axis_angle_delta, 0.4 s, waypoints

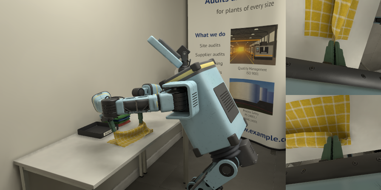R 486 -86 85, -11 9 -99, -6 -100 -8, 2. L 535 174 97, -29 -10 -95, -95 15 28, 2. Base. Camera -406 1387 616, 50 -85 -19, -87 -50 -4

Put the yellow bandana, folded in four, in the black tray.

right position: 3.6 -0.5 -2.6; rotation: 0.10 0.99 0.00 3.5; gripper: 0.3
left position: 2.6 -0.5 -2.7; rotation: 0.14 0.99 -0.06 6.0; gripper: 0.3
base: 0.0 0.0 0.0
